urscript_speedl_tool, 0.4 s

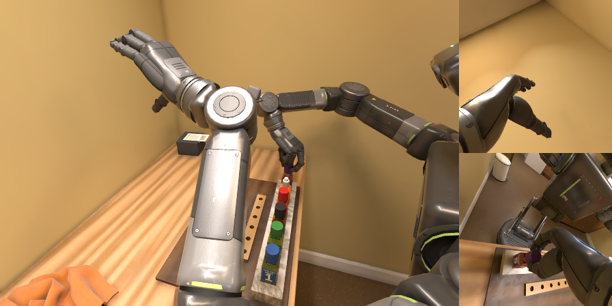R 194 432 666, -2 100 0, 73 1 -68, 22, tips 15 28 124, 24 65 125, 6 65 125, -10 43 56, -22 41 51. L -161 87 449, -74 34 58, 27 94 -21, 96, tips 15 12 123, 21 -106 124, 4 -106 125, -13 -107 122, -28 -104 102. Camera 574, -1 49 87, 100 2 0

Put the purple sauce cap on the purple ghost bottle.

speedl(in_tool([0.000, 0.002, 0.002, 0.03, 0.04, 2.16]), a=5) # right
rq_move(236) # right
set_thumb([0.001, -0.008, 0.004]) # right
set_index([0.000, 0.004, 0.002]) # right
set_middle([0.001, 0.003, 0.001]) # right
set_ring([0.000, 0.000, 0.000]) # right
set_little([0.000, 0.000, 0.000]) # right
speedl(in_tool([0.001, 0.000, 0.000, 0.00, 0.00, 0.00]), a=5) # left
rq_move(0) # left
set_thumb([0.000, 0.000, 0.000]) # left
set_index([0.000, 0.000, 0.000]) # left
set_middle([0.000, 0.000, 0.000]) # left
set_ring([0.000, 0.000, 0.000]) # left
set_little([0.000, 0.000, 0.000]) # left
